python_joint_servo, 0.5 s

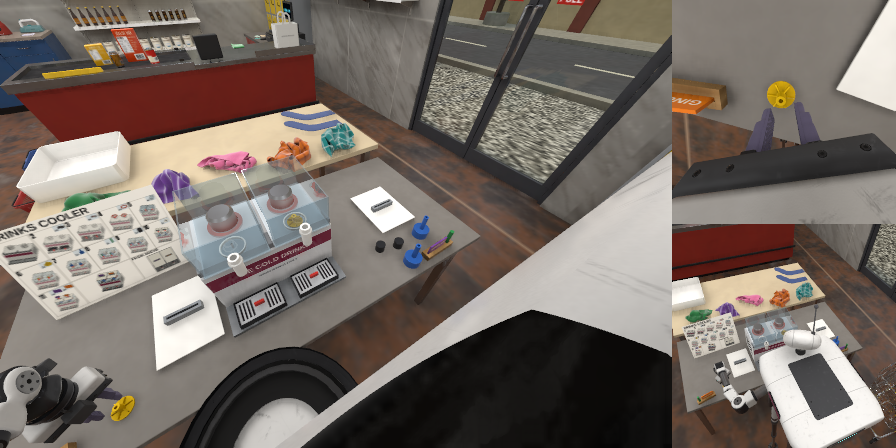R joints -104 79 101 98 103 81 150, 539 407 68, 0 0 -100, 55 -84 0, 30. Torso joints 672. Base. Camera 238 -40 742, 58 -34 -74, -51 -86 0
arm.servo_j([-1.815, 1.380, 1.767, 1.716, 1.791, 1.409, 2.622])
arm.gripper.move(0.030)
torso.move(0.672)
base.move(0.000, 0.000, 0.000)

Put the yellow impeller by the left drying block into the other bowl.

arm.servo_j([-1.807, 1.378, 1.770, 1.695, 1.797, 1.399, 2.629])
